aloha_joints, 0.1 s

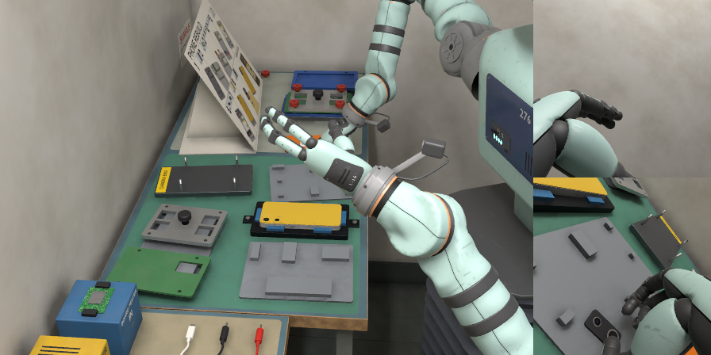R joints 27 115 -84 134 -15 -34 133, 263 -442 20, -1 0 -100, 100 -8 -1, 16, tips 14 19 90, 14 59 91, 5 37 63. L joints 36 43 -4 126 59 -28 97, 482 127 452, 16 -97 17, -89 -22 -39, 81, tips 13 10 103, 18 -89 104, 3 -89 105. Torso joints 255. Base. Camera 684 901 872, -16 -83 -53, -98 22 -4
[0.629, 0.747, -0.065, 2.199, 1.029, -0.488, 1.689, 1.00, 0.013, 0.010, 0.103, 0.018, -0.089, 0.104, 0.003, -0.089, 0.105, 0.470, 2.009, -1.468, 2.347, -0.254, -0.585, 2.327, 0.20, 0.014, 0.019, 0.090, 0.014, 0.059, 0.091, 0.005, 0.037, 0.063, 0.255, 0.000, 0.000, 0.000]

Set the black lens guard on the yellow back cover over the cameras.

[0.629, 0.747, -0.065, 2.199, 1.029, -0.488, 1.689, 1.00, 0.013, 0.010, 0.103, 0.018, -0.089, 0.104, 0.003, -0.089, 0.105, 0.463, 1.967, -1.477, 2.333, -0.269, -0.619, 2.348, 0.21, 0.014, 0.019, 0.090, 0.014, 0.059, 0.091, 0.005, 0.037, 0.063, 0.255, 0.000, 0.000, 0.000]
